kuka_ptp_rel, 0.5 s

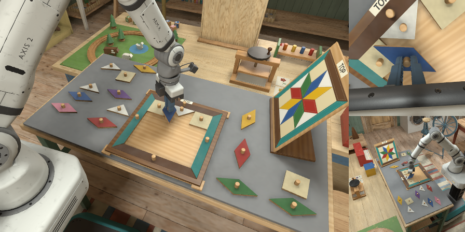R joints 28 39 112 0 29 14, 495 -234 72, 0 0 -100, -68 -74 0, 12. Torso joints 542. Camera -98 -437 680, 66 21 -72, 30 -95 1

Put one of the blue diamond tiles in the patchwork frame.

PTP_REL {A1 0.35, A2 1.80, A3 -0.28, A4 0.02, A5 -1.52, A6 -0.36}
GRIP(6.9)
